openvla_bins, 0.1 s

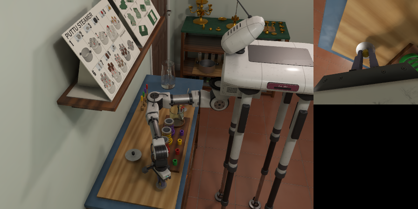R 24 409 1545, 3 80 60, -53 -50 68, 18. Base. Camera 2113, -2 -80 -60

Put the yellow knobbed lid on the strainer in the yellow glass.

128 109 125 128 128 128 30 128 128 128
